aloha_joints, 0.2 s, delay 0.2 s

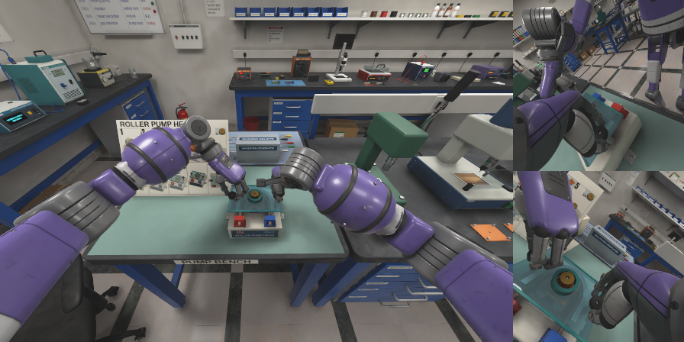R joints 65 30 -56 112 27 -90 55, 498 -68 125, -1 -1 -100, 100 8 -1, 22, tips 15 28 124, 26 64 125, 6 65 125, -10 41 59. L joints 79 27 -57 71 96 -90 -75, 498 78 126, 0 1 -100, 39 92 1, 23, tips 13 -27 125, 24 -65 125, 5 -63 125, -10 -42 57. Torso joints 494. Base. Head 0 41. Camera 134 0 545, 75 0 -66, 0 -100 0
[1.383, 0.467, -1.002, 1.241, 1.674, -1.565, -1.314, 0.24, 0.013, -0.027, 0.125, 0.024, -0.065, 0.125, 0.005, -0.063, 0.125, -0.010, -0.042, 0.057, 1.127, 0.529, -0.975, 1.955, 0.473, -1.570, 0.954, 0.23, 0.015, 0.028, 0.124, 0.026, 0.064, 0.125, 0.006, 0.065, 0.125, -0.010, 0.041, 0.059, 0.494, 0.000, 0.000, 0.000, 0.001, 0.722]

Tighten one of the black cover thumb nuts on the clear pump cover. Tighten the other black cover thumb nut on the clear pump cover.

[1.235, 0.700, -0.994, 1.742, 1.250, -1.136, -0.222, 0.35, 0.014, -0.022, 0.124, 0.024, -0.071, 0.125, 0.005, -0.070, 0.125, -0.010, -0.040, 0.064, 1.217, 0.665, -0.980, 1.756, 1.172, -1.153, -0.112, 0.35, 0.014, 0.023, 0.124, 0.023, 0.074, 0.125, 0.006, 0.070, 0.125, -0.010, 0.040, 0.065, 0.495, 0.000, 0.000, 0.001, 0.001, 0.721]
